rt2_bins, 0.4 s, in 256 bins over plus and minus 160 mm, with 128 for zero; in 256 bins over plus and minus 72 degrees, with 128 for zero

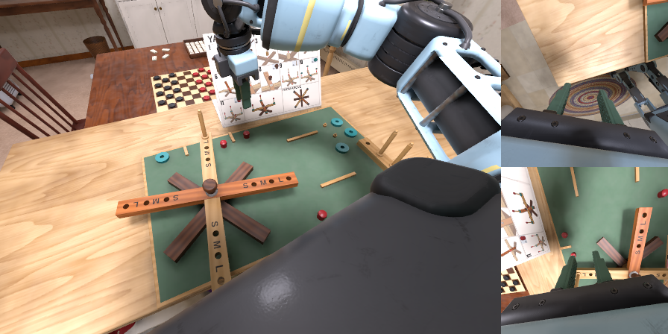R 573 -250 1020, 0 -12 -99, -99 11 -1, 30. L 415 354 1064, 0 0 -100, -63 -77 0, 50. Base. Head -30 51. Camera 177 -38 1311, 54 -32 -78, -51 -86 0

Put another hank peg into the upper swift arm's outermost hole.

0 88 67 122 130 128 150 185 128 128 128 128 128 128 138 128 128 128 128 128
